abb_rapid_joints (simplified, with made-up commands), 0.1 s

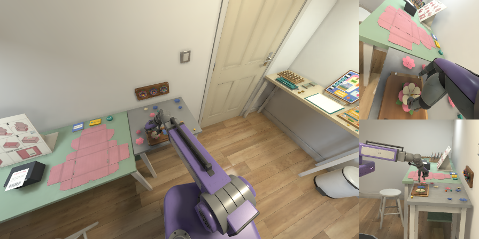R joints -20 81 37 33 -62 -64, 547 289 63, 0 -1 -100, 28 96 0, 39, tips 15 7 122, 15 86 123, 7 36 86, -8 31 78, -18 32 70. Torso joints 641. Base. Camera 32 160 816, 63 -10 -77, -15 -99 0
MoveAbsJ [-20.4,81.4,36.7,32.9,-61.6,-64.2], v10, fine, tool0;
g_MoveTo 38.9;
Set_thumb [14.9,6.9,122.3];
Set_index [15.4,85.6,122.8];
Set_middle [6.7,36.0,85.9];
Set_ring [-8.2,30.7,77.6];
Set_little [-18.4,32.0,70.0];
Set_torso [641.5];
Set_base [0.0,0.0,0.0];

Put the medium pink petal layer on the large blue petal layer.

MoveAbsJ [-25.5,81.9,51.0,32.1,-60.9,-61.8], v600, fine, tool0;
g_MoveTo 37.7;
Set_thumb [14.9,8.6,122.3];
Set_index [15.4,86.5,123.0];
Set_middle [6.7,36.1,86.1];
Set_ring [-9.2,31.6,77.5];
Set_little [-18.3,32.4,70.6];
Set_base [-0.2,-0.2,0.0];
